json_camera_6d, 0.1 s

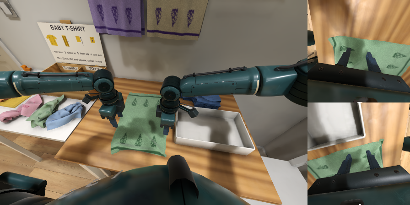R 55 105 507, 0 71 71, -17 69 -70, 45. L -163 78 532, 0 71 71, 17 -70 69, 47. Base. Head 10 45. Camera 1293, 0 -71 -71
{"right": {"position": [0.055, 0.105, 0.507], "rotation": [0.985, 0.121, -0.124, -0.173, 0.695, -0.698], "gripper": 0.045}, "left": {"position": [-0.163, 0.078, 0.532], "rotation": [-0.985, -0.121, 0.125, 0.174, -0.698, 0.695], "gripper": 0.047}, "base": [0.000, 0.000, 0.000], "head": [0.174, 0.784]}

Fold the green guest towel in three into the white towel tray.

{"right": {"position": [0.057, 0.076, 0.542], "rotation": [0.986, 0.114, -0.118, -0.164, 0.693, -0.702], "gripper": 0.045}, "left": {"position": [-0.161, 0.051, 0.564], "rotation": [-0.987, -0.111, 0.115, 0.160, -0.700, 0.696], "gripper": 0.047}, "base": [0.000, 0.000, 0.000], "head": [0.172, 0.784]}
